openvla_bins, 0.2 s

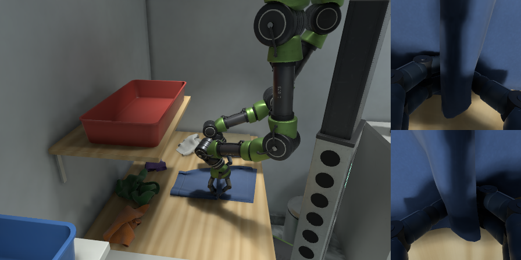R 139 202 1407, -2 90 44, -99 -8 13, 4, tips 0 -10 141, 12 11 144, -12 11 144. L 109 287 1219, -2 90 43, 99 8 -12, 4, tips 0 10 141, 12 -12 144, -12 -12 144. Base. Camera 806, 0 -90 -43

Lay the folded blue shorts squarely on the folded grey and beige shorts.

128 112 120 128 123 139 0 128 128 128 128 128 128 128 128 128 128 112 121 130 123 140 0 128 128 128 128 128 128 128 128 128 128 128 128
